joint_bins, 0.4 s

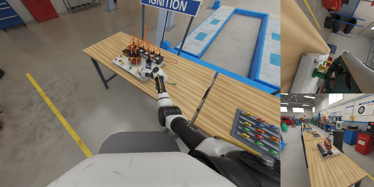R joints 37 -6 59 51 -49 -134, 701 -49 67, 89 7 -45, -7 100 1, 0, tips 15 38 105, 19 55 108, 7 45 63, -10 43 56, -22 42 51. Torso joints 374. Base. Head -1 55. Camera 68 -2 664, 56 -1 -83, -2 -100 0

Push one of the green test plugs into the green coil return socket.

130 129 124 131 129 125 0 128 128 128 128 128 128 128 128 128 128 128 128 128 128 128 128 128 128 128 128 128
